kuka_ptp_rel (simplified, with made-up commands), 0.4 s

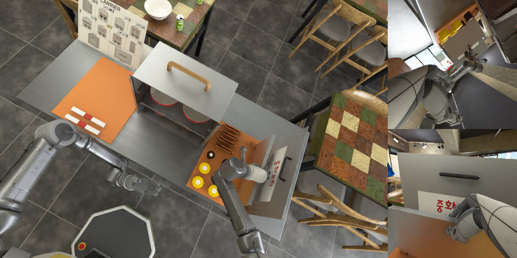R joints 67 56 -79 89 27 -99 151, 781 -438 198, 53 -26 -81, -5 -96 28, 1, tips 17 38 134, 25 58 134, 5 53 132, -11 58 131. L joints 68 34 -120 91 -107 -82 -6, 462 -21 200, 8 -36 93, -19 91 37, 69, tips 12 -8 134, 25 -93 135, 7 -94 135, -12 -94 131. Torso joints 748. Base. Camera 430 -89 1077, 37 2 -93, 48 -86 17

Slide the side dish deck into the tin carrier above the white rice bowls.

R: PTP_REL {A1 -0.94, A2 2.29, A3 1.31, A4 2.41, A5 0.37, A6 3.90, A7 -1.05}
R: GRIP(0.0)
R: SET_index({index_x 0.3, index_y 2.1, index_z 1.7})
R: SET_ring({ring_x -0.2, ring_y 1.0, ring_z 0.8})
L: GRIP(69.5)
